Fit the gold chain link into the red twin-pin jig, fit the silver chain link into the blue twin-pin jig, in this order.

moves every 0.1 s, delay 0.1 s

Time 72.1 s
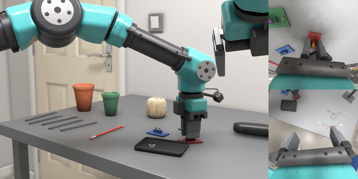C509 R548510377522572566598487482094 L539570468500600500530500404021

L477484489500508500500
L468488485500509501500
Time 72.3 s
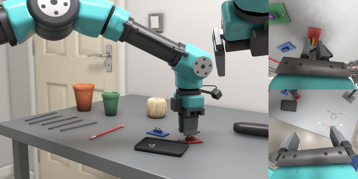C509 R548510377522572566598487482094 L534566466500600500524500403021

L462493482500510501500
L461499481500511500500
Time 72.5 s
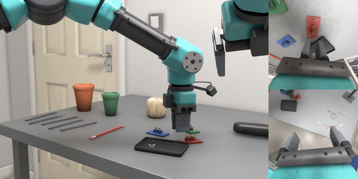C509 R548510377522572566598487482094 L529564464500600500519500402021

L465506484500510500500
L472511487500509500500
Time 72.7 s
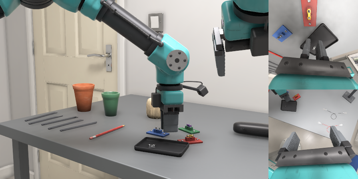C509 R548510377522572566598487482094 L521564459500600500510500401021

L483513492500507500500
L491511496499505501500
